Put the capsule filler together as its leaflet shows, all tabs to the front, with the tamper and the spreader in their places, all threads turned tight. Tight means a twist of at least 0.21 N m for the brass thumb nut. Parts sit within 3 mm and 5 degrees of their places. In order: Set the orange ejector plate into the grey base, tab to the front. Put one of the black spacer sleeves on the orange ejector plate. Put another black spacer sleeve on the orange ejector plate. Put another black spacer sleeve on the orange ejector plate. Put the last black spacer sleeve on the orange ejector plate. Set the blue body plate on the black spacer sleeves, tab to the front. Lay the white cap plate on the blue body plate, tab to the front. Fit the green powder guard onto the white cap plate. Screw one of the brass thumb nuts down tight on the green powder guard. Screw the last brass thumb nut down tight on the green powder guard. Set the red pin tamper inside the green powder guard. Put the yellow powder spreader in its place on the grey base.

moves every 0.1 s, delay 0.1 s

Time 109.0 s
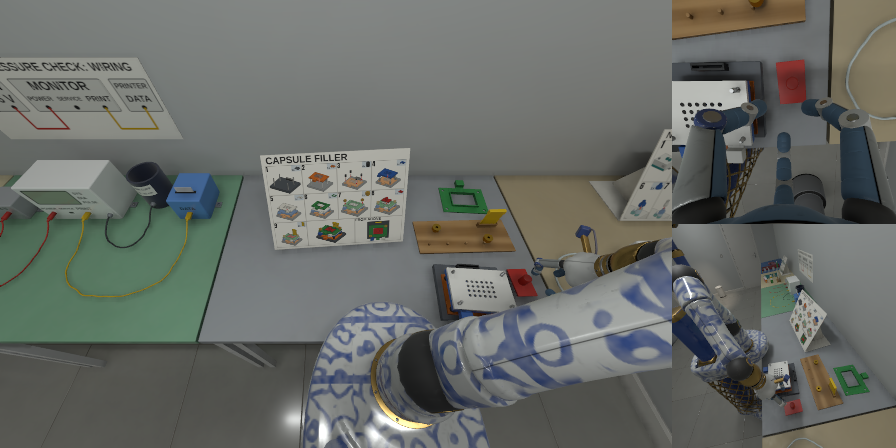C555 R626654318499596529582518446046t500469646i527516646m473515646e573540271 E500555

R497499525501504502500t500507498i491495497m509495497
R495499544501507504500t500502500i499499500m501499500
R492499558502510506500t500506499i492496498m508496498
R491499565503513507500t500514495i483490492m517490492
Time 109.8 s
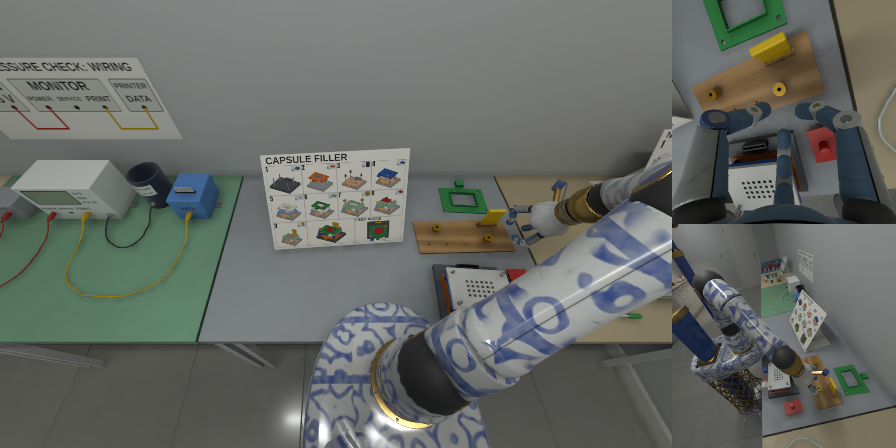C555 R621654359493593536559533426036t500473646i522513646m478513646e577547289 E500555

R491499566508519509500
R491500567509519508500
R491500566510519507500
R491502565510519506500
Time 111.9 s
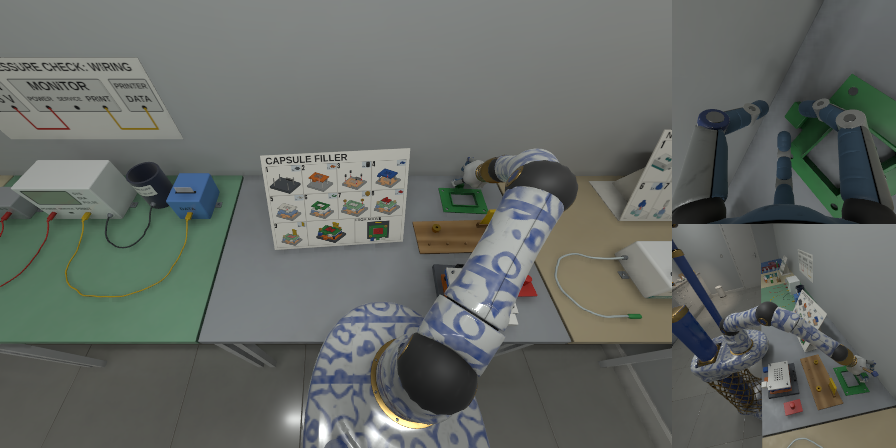C555 R612676428504577564495564423041t500471647i524514646m476514646e579583328 E500555

R500514501
R500507500
R500502500
hold
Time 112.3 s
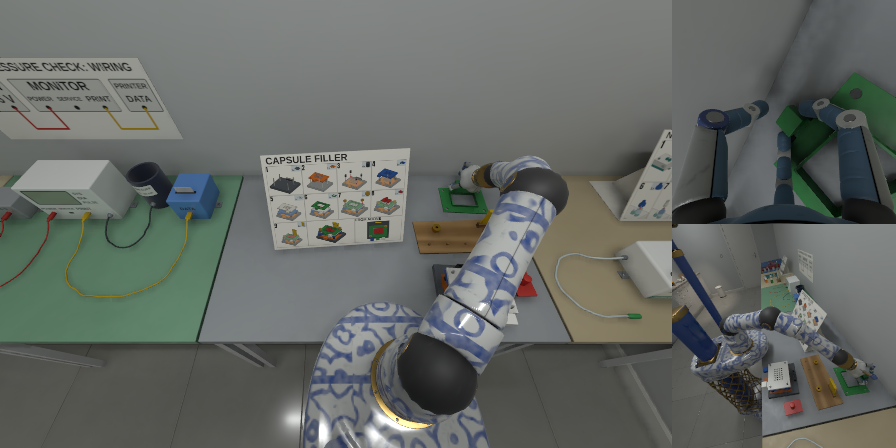C555 R612682429504577564495564423041t500471647i524514646m476514646e580588329 E500555

hold
Rt500503500i498499500m501499500
Rt500505500i496498500m506496500
Rt500505500m508495500
Rt500505500i496498500m504498500
Rt500505500i500501500m499501500
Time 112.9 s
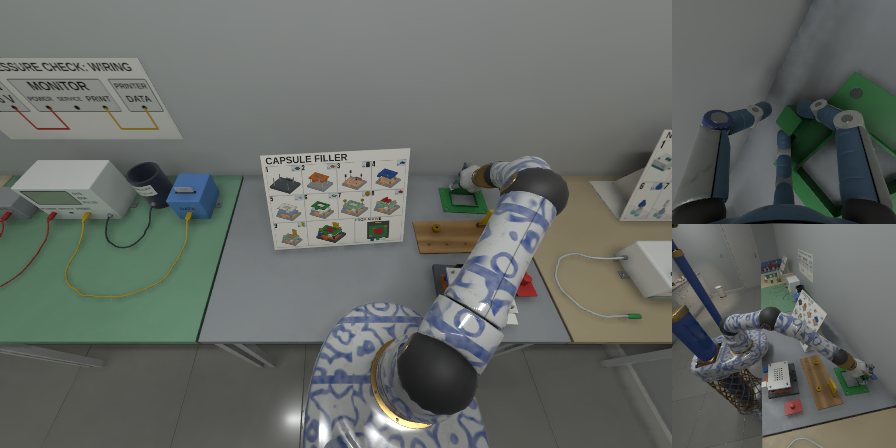C555 R612682429504577564495564424034t500476647i522513647m479512647e580588329 E500555

Rt500503499i495498498m505498498
Rt500506497i489494495m511494495
Rt500509495i484491493m517490492
Rt500508496i484492493m517491492
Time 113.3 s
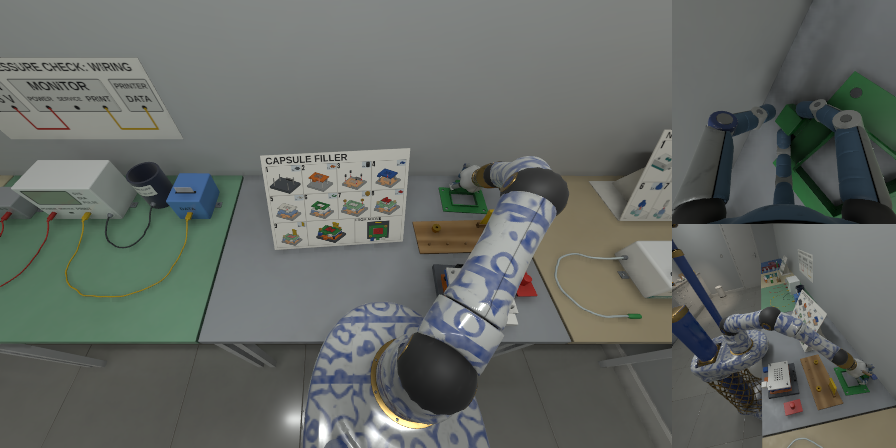C555 R612682429504577564495564424028t500481645i522511646m480511646e580588329 E500555

hold
Rm516496493
hold
R499500499
R498500496500499500500
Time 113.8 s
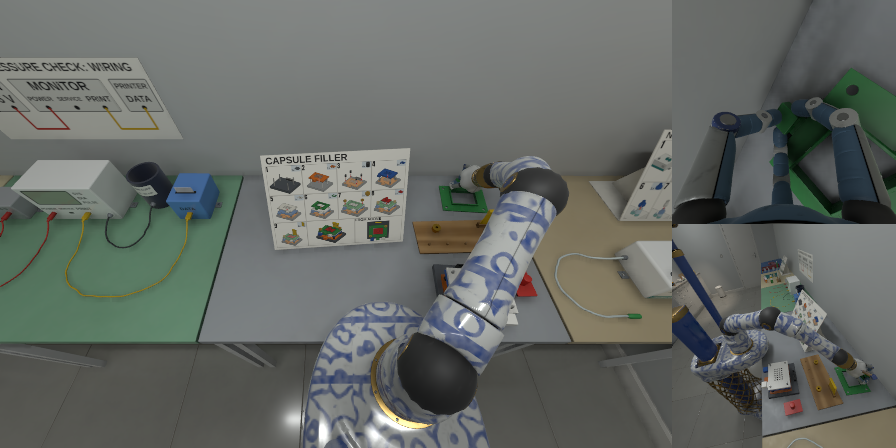C555 R612682429504577564495564424020t500489642i521506645m480506645e580588329 E500555

R496500493500497500500
R495500489500496500500
R494499488500496500500
R494499489500497500500
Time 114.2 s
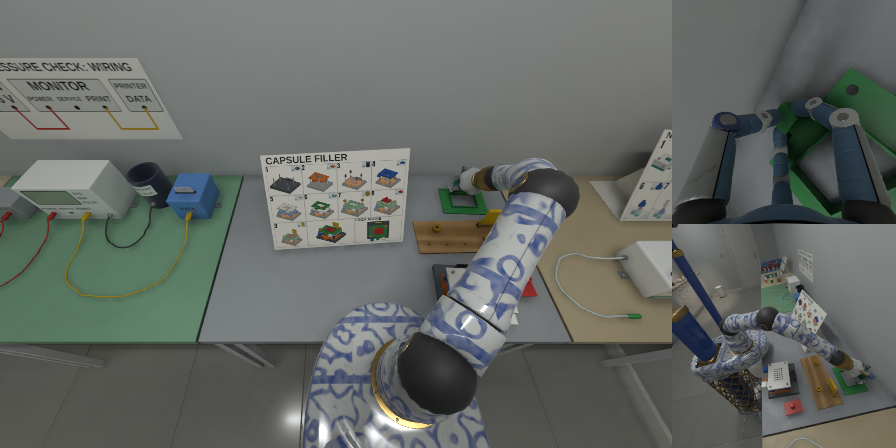C555 R610682426502577564498564423020t500489642i521506645m480505645e582586327 E500555

R494499491500497500500
hold
R499500498
hold
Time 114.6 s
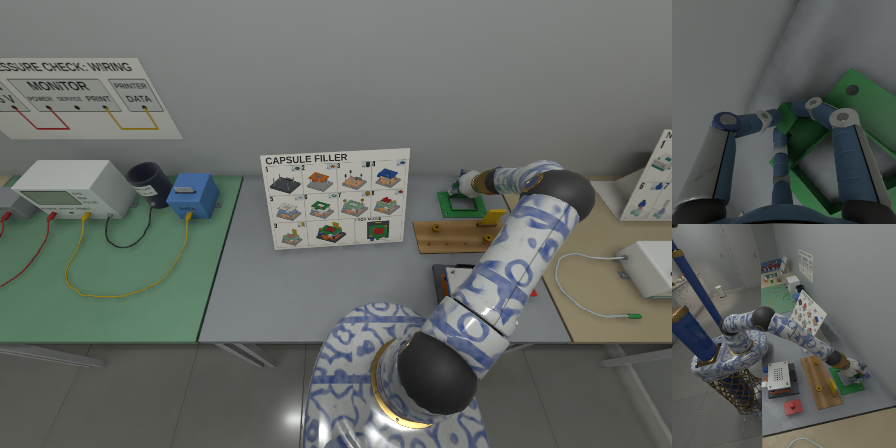C555 R608682423500576564501564424020t500489642i521506645m480505645e585584323 E500555

hold
Ri488497495m512497495
Ri496499499m504499499
Rt500499500i501500500m499500500
Rt500498500i501501500m499501500
Rt500497500i501501500m499501500
Ri501502500m499502500
Rt500493502i504504500m496504500
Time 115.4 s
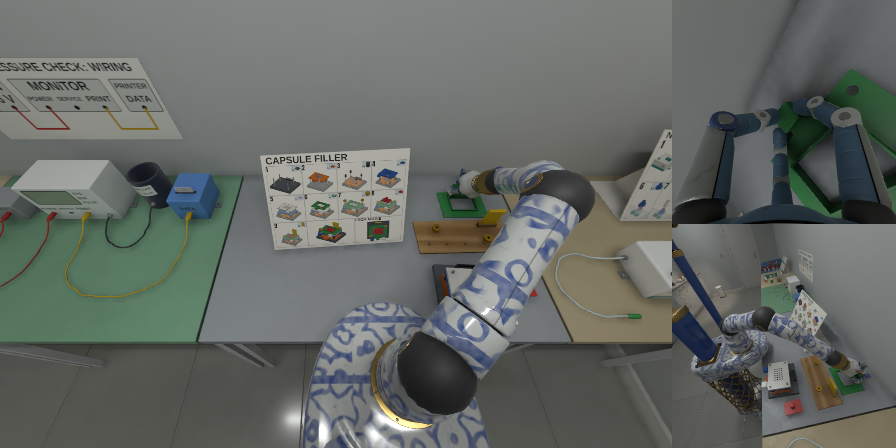C555 R608682423500577564501564423025t500486642i523507646m478506646e585584323 E500555

Rt500490503i503506500m497505500
Rt500489504i501505501m498505501
Rt500492503m499504501
R500498500t500495502i499502501
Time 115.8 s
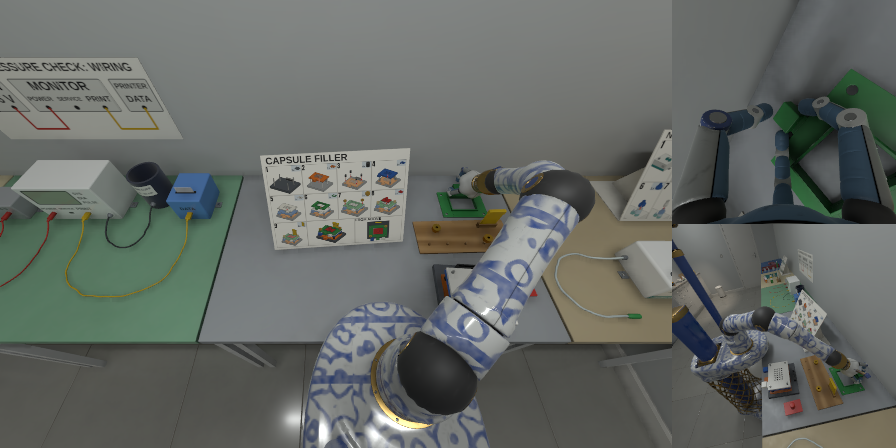C555 R608682423500577564501564423038t500475645i526513646m475512646e585584323 E500555

R500488500i499501500m500502500
R500478500498500500500e491485500
R500479501486500501500t500499500e467490520
R501485504474501501500e452508537
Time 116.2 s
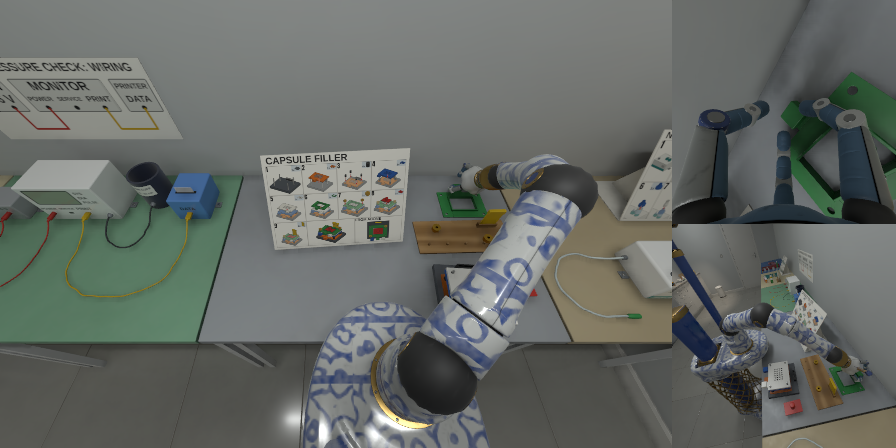C555 R609677423499578562501562422040t500472647i525514647m475514647e583581323 E500555

R499493505474501499500e461523536
R500501502481501498500
hold
R500502500
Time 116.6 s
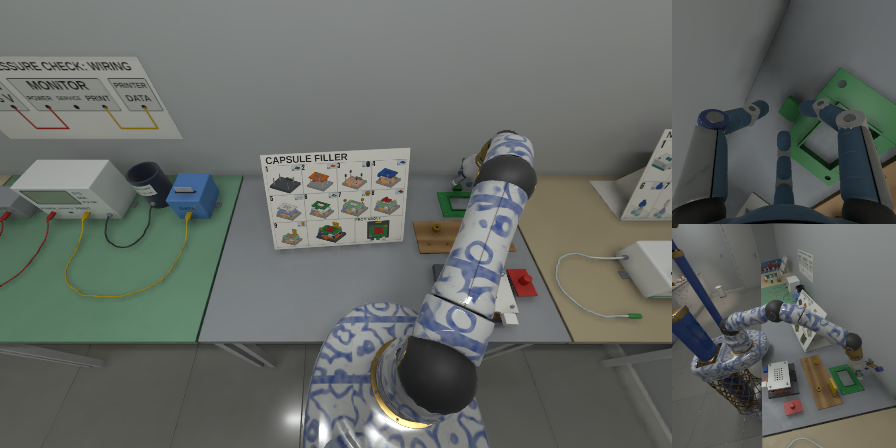C555 R609675423500594535500535406041t500471647i525514646m475514647e569587336 E500555

R499500500499500500500
hold
hold
hold
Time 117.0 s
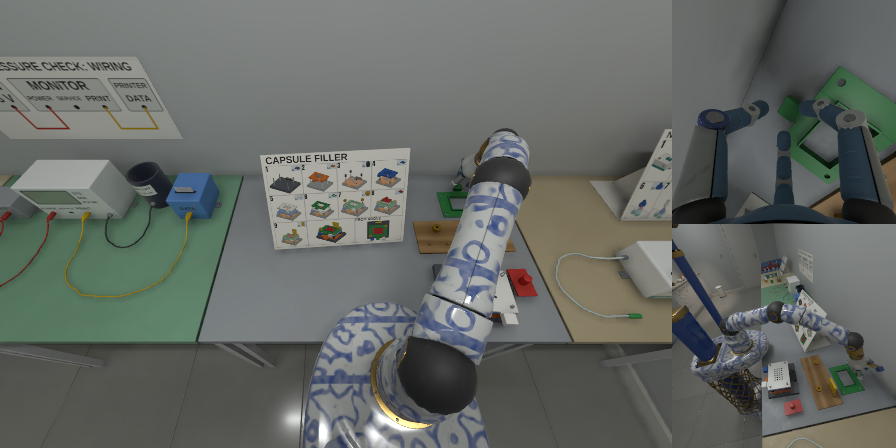C555 R609675423500594534500534406041t500471647i525514646m475514647e569589337 E500555

R500506503
R500513506
R500518505499500501500
R500515502
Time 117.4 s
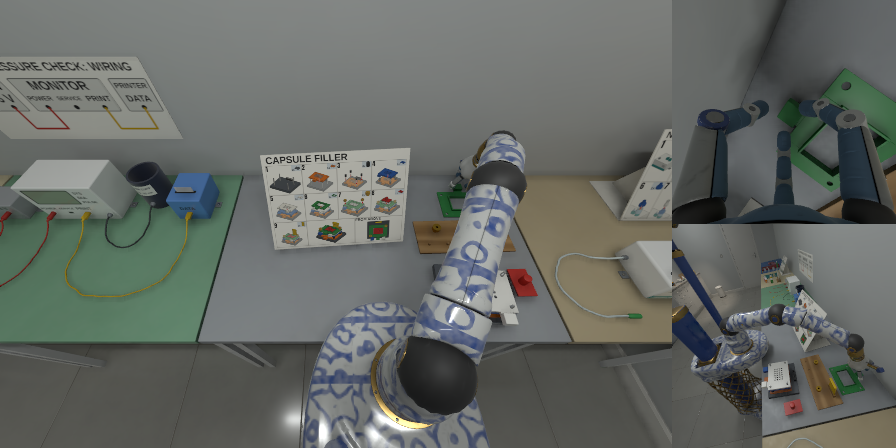C555 R609679425500594534500534406041t500471647i525514646m475514647e569592337 E500555

R500509500
R500503500
hold
hold
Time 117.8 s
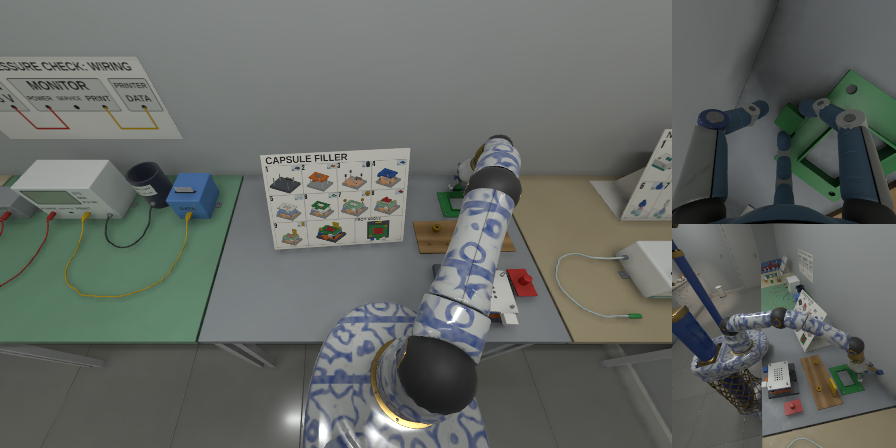C555 R609682425499594533500533406041t500471647i525514646m475514647e569596338 E500555

Rt500506500i495498500m505497500
Rt500511500i491495500m509495500
R500500500t500508497i490494496m510494496
Rt500516492i478487487m523487487
Rt500523486i466482475m534482475
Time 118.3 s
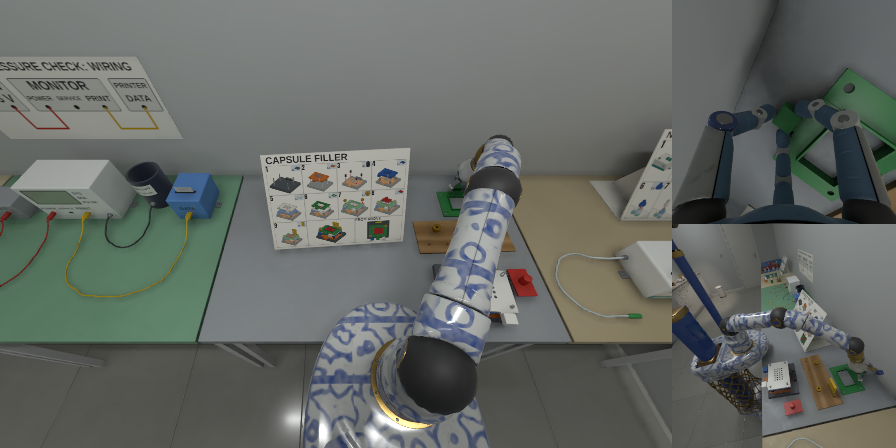C555 R609682425499594533500533406027t500482645i521509646m479509646e569596338 E500555

Rt500522486i464483473m536483472
R500498500498500500500t500517489m535484473
R500496501496500500500m535485474
R500490501495500500500
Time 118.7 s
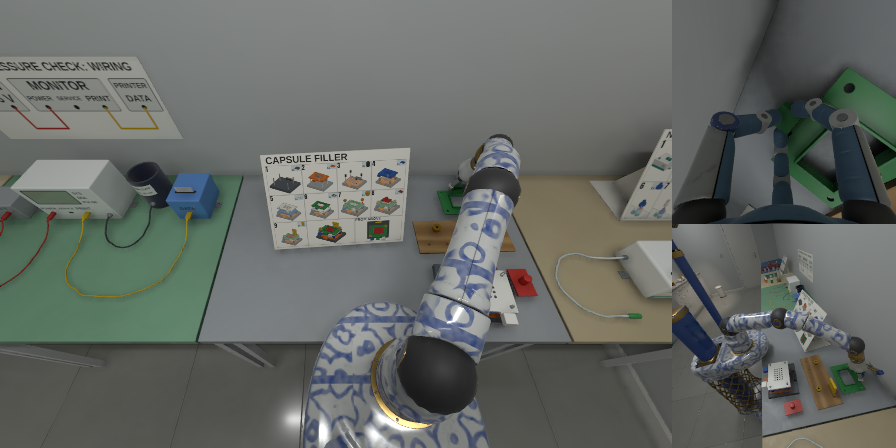C555 R609682425499595532499532405019t500488641i520506645m481506645e569597339 E500555

R499481500
R499465497499494500500
R497449493500484500500
R494442484499475500500
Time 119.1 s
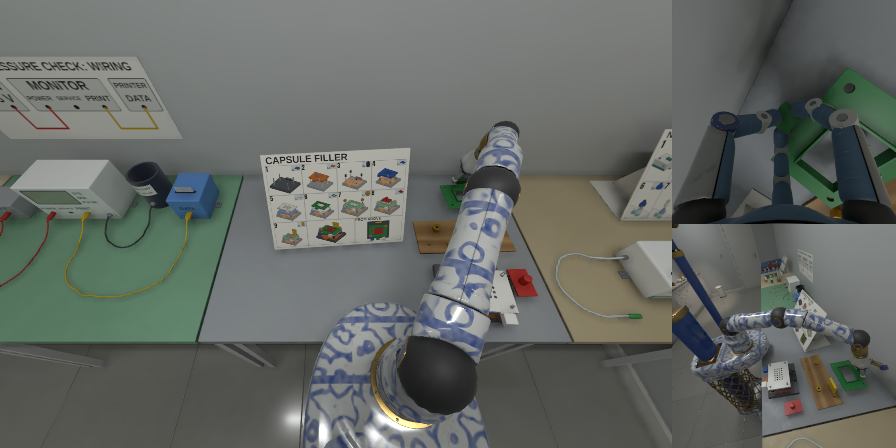C555 R609672424498596529505529404019t500488641i520506645m481506645e569596338 E500555

R489443474499469500500
R483452462499465500500
R479463452499461500500
R476476446499458501500
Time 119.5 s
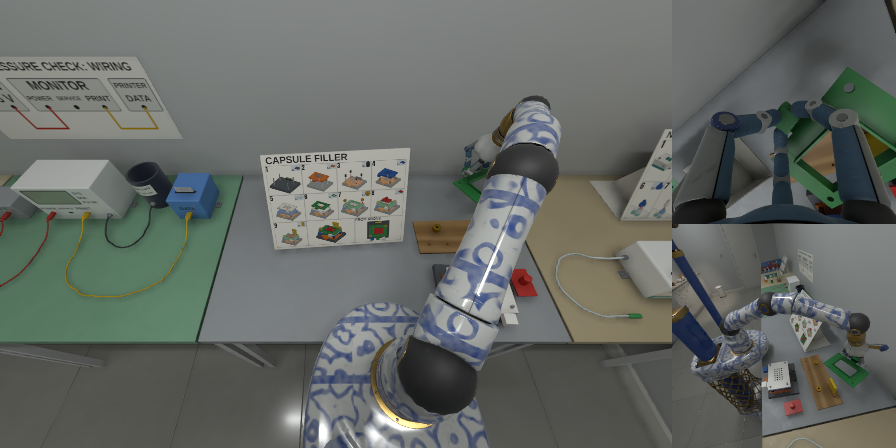C555 R603650412486596525547529416019t500488641i520506645m481506645e570577331 E500555

R474487443499456501500
R475493441499455501500
R477496442498455500500
R481498443498454500500
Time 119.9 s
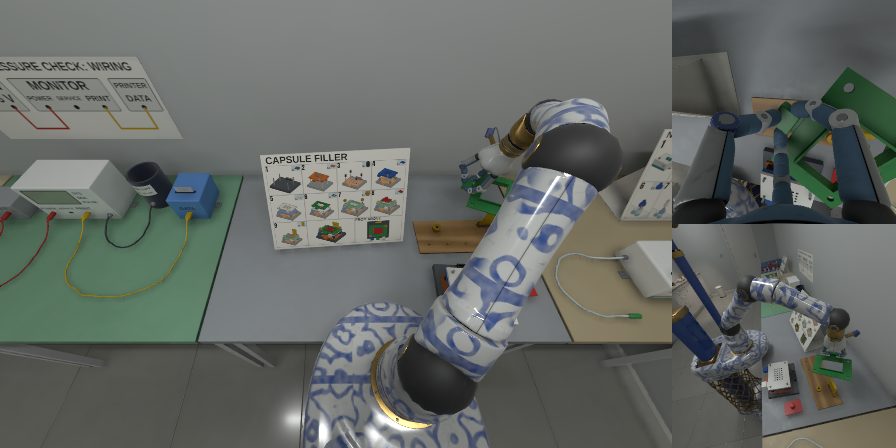C555 R592645389474596513586529459019t500488641i520506645m481506645e569559317 E500555

R483498442498453501500
R487497440499453501500e499480474
R490497440499454501500e497481473
R494498438498454500500e493481473
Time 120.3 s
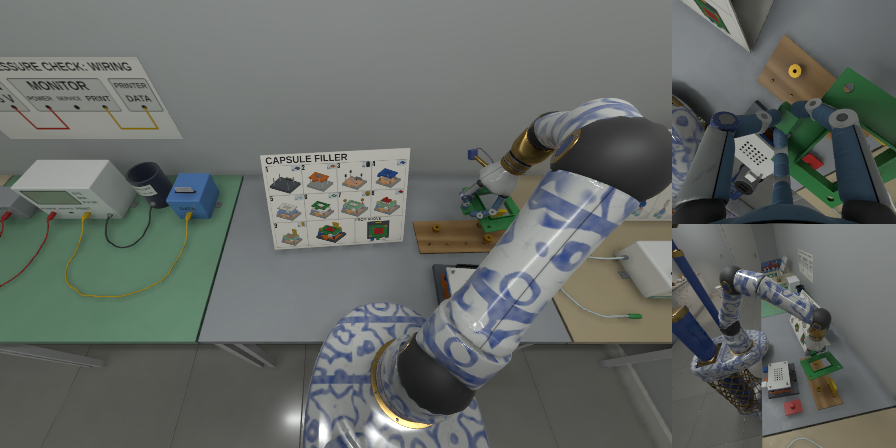C555 R586644365472596495594528520019t500488641i520506645m481506645e567549306 E500555

R497498437498454500500
R501497435499455500500
R504498435499457500500
R506501434498459500500
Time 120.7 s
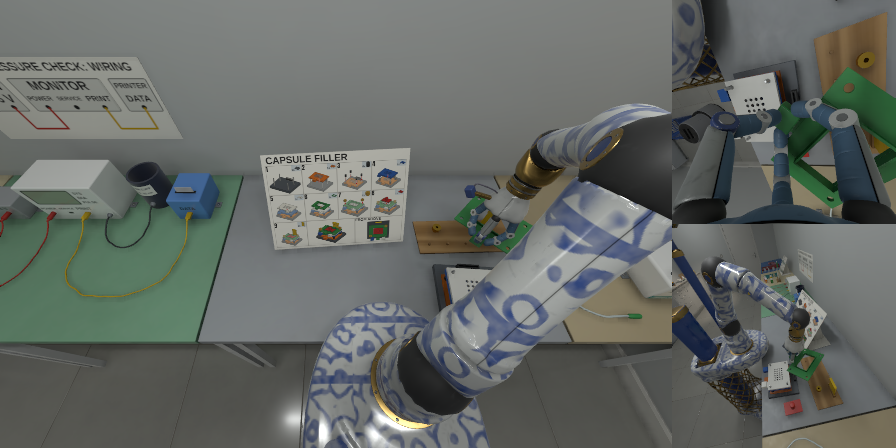C555 R586643338481596479563528572019t500488641i520506645m481506645e563541294 E500555

R506505435498462500500
R507512439498467500500
R505520449499473500500
R504524464499480500500
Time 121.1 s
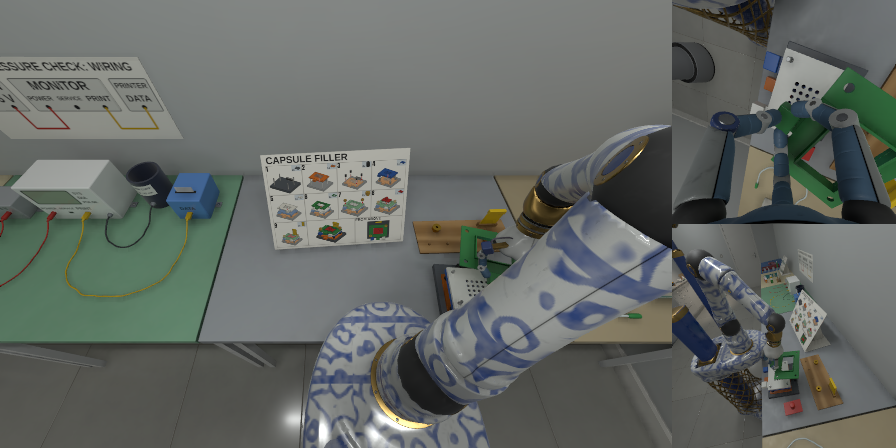C555 R589647313494596472521529593019t500488641i520506645m481506645e555534283 E500555

R501522481499488500500
R500514493499494500500
R500506499
R500501500
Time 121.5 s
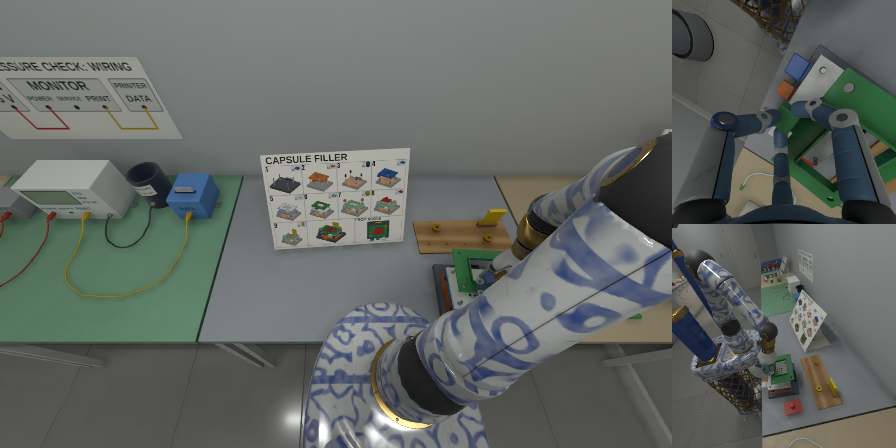C555 R589654305498595470506530595019t500488641i520506645m481506645e555534282 E500555

hold
hold
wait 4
R499500500e503500496
R498501499e505500494
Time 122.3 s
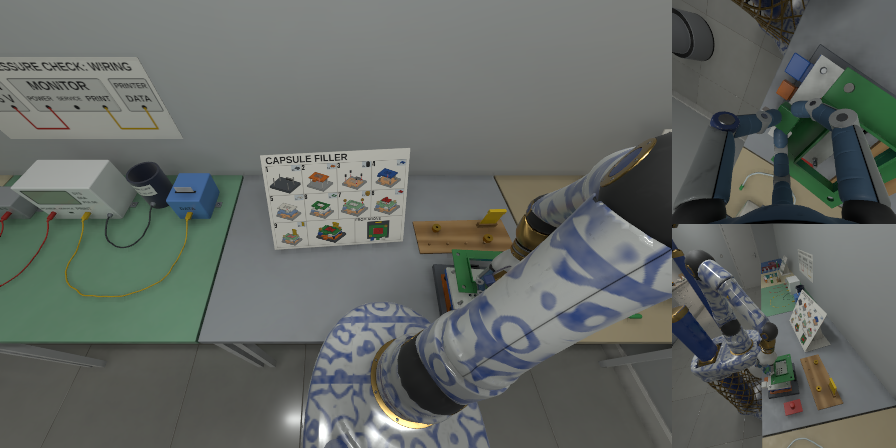C555 R589654305498595470506530595019t500488641i520506645m481506645e556534282 E500555

R496501498e505500492
R495500498501499500500i464486474m535486475e506500489
R495498499e509500486
R497496499e511501484
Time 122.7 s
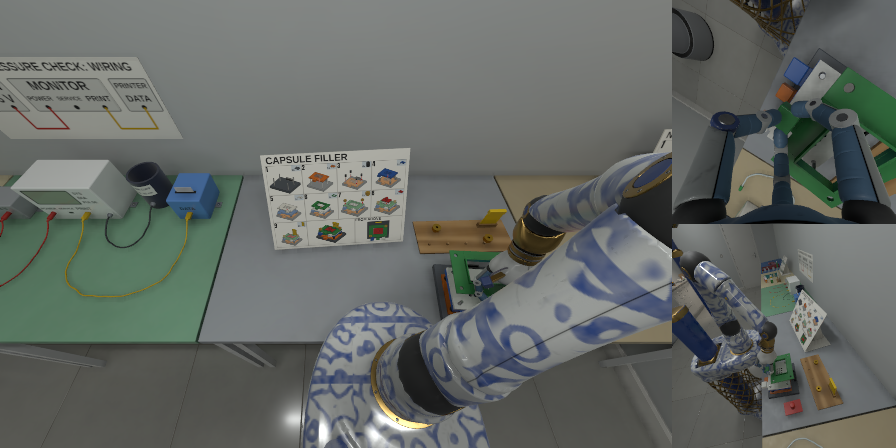C555 R588655304499596471505529595019t500488641i520506645m481506645e558535279 E500555

R499494500e513503482
R500491501e514504480
R502488501e515505479
R504487502e516506480
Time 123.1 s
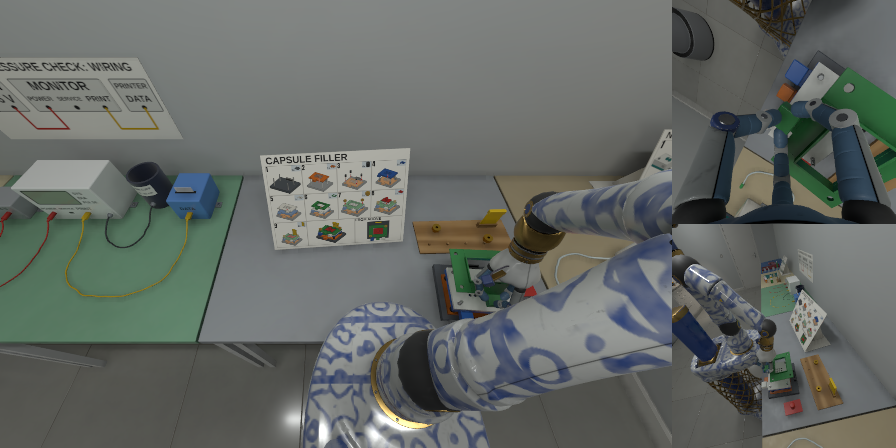C555 R587652305499596471505530595019t500488641i520506645m481506645e563535271 E500555

R505488502500501501500e515507481
R504489501e512506485
R503493500e508504491
R501497501e504502496
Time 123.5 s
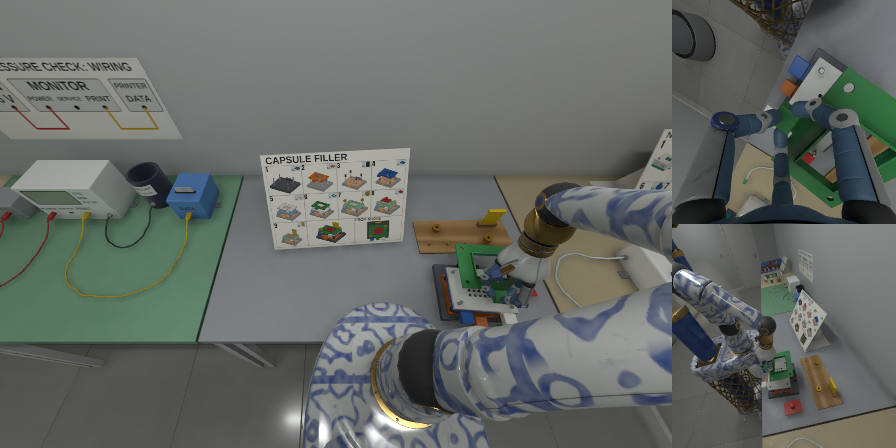C555 R589647305498595470506530595019t500488641i520506645m481506645e568538263 E500555

R500499501e501501500
hold
hold
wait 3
R500505497499500499500
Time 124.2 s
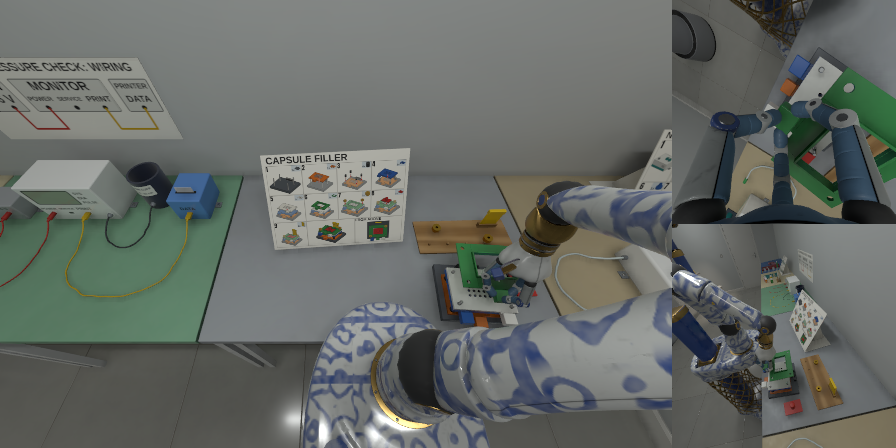C555 R589647305498595470506530595019t500488641i520506645m481506645e570538263 E500555

R500510494498500499500
R500513492497500500500
R499514492497500500500
R499514491496500500500
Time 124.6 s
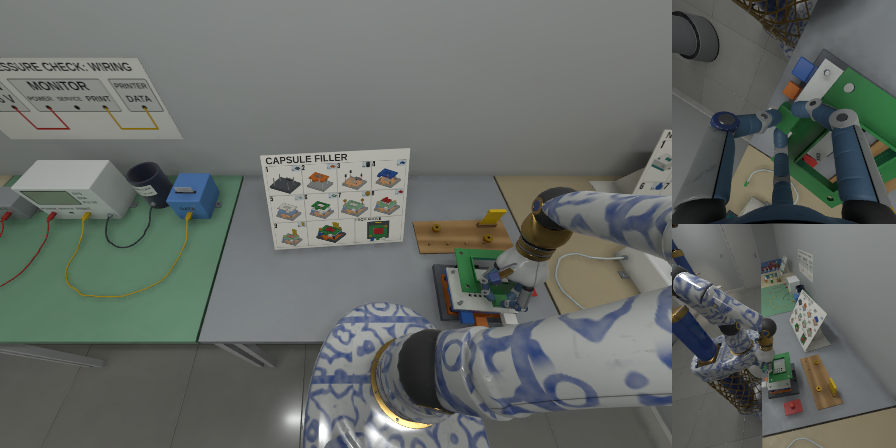C555 R589650303498595468506532594019t500488641i520506645m481506645e572539264 E500555

R499514491496500500500m536487475
R500513492497500500500
R500510494
R499505496499500500500
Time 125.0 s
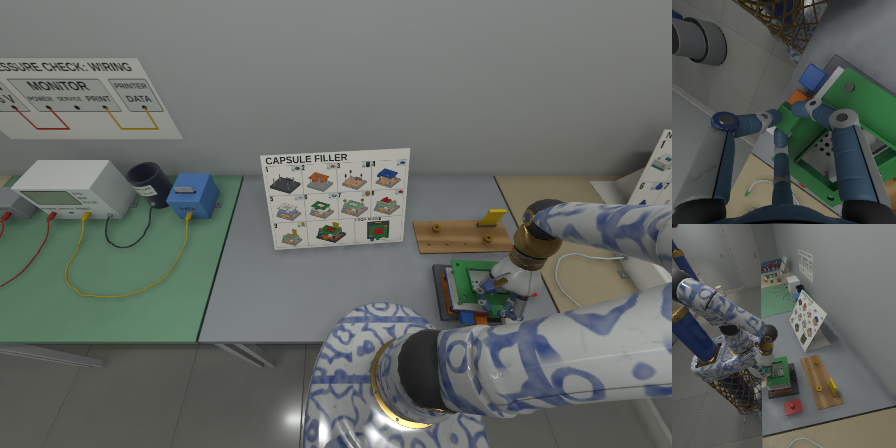C555 R589656299498593463506538593019t500488641i520507645m481507645e576542266 E500555

hold
R500500500
hold
hold
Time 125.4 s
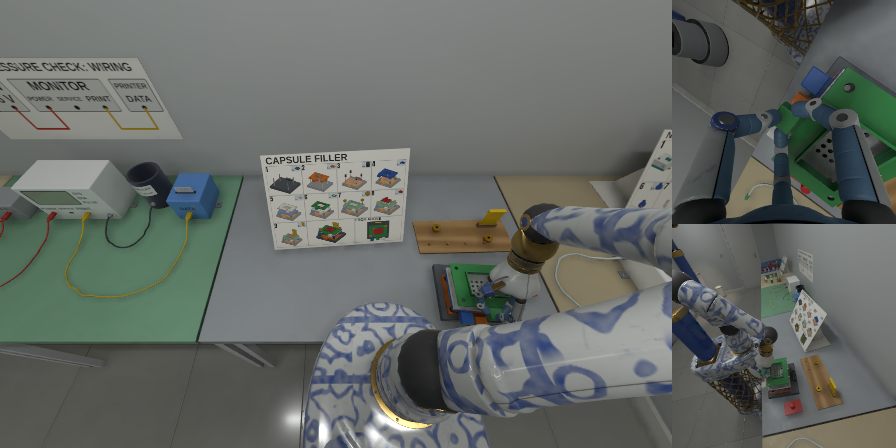C555 R589658298498592462506539592019t500488641i520507645m481507645e577543266 E500555

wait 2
R500501500
R500503499501500500500
R500504499e504503497
R500505500
R501505500
